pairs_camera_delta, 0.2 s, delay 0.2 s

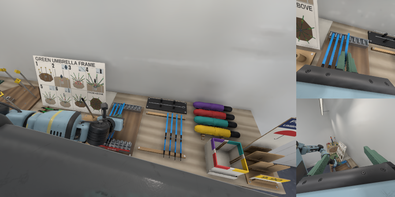R 326 -122 236, -84 -36 40, 54 -66 52, 110. L -156 95 671, 14 -15 98, 98 14 -12, 7. Base. Head 14 49. Camera 639, 0 -65 -76

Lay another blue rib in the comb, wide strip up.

R: position x=+0 y=+0 z=+0 | L: position x=+0 y=+5 z=+6 grip=-7 | head pan=-0.1 tilt=-0.1
